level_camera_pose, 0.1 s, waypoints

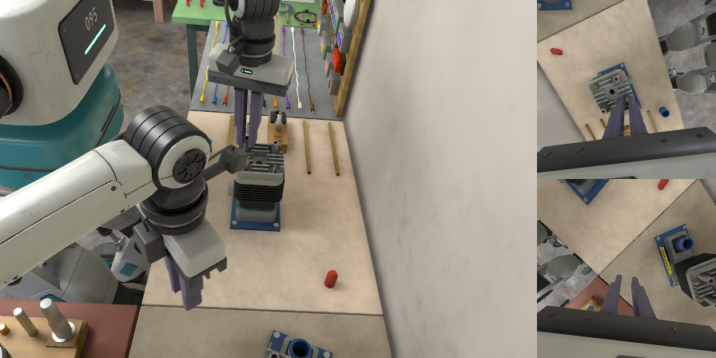R -72 506 282, 0 100 0, 61 0 -79, 22. L -1 477 583, 0 100 0, -97 0 24, 10. Base. Camera 644, 6 70 71, 100 -8 0
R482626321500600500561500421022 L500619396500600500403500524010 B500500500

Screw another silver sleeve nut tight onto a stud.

L500620396500600500431500573000
